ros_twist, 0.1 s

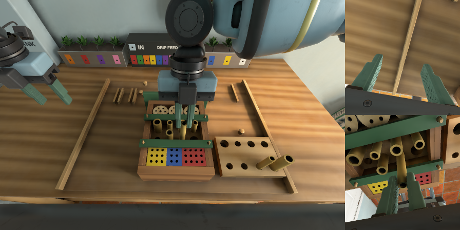R 389 -28 153, -29 0 -96, -2 -100 0, 15. L 455 319 165, 1 -1 -100, -1 -100 1, 61. Base. Head 0 53. Camera 197 0 436, 60 0 -80, 0 -100 0

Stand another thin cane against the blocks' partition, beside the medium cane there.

right_twist: {linear: {x: 0.003, y: 0.000, z: -0.096}, angular: {x: 0.00, y: 0.00, z: 0.00}}
right_gripper: {position: 0.000}
left_twist: {linear: {x: 0.000, y: 0.000, z: 0.000}, angular: {x: 0.00, y: 0.00, z: 0.00}}
left_gripper: {position: 0.061}
cmd_vel: {linear: {x: 0.000, y: 0.000}, angular: {z: 0.00}}
head: {pan: 0.00, tilt: 0.00}
